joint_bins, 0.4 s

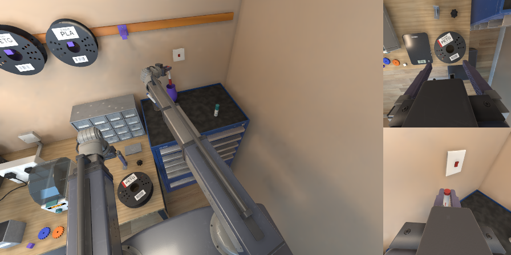R joints -9 172 181 -66 -52 75, 966 -194 1229, 73 -61 -32, -64 -76 0, 16. L joints 5 2 16 0 -90 -5, 467 207 1067, 0 0 -100, 0 -100 0, 80. Torso joints 816. Camera 33 -25 1761, 60 -21 -77, -33 -94 0

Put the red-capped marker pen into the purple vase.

128 128 128 127 128 129 0 128 128 128 128 128 128 255 119
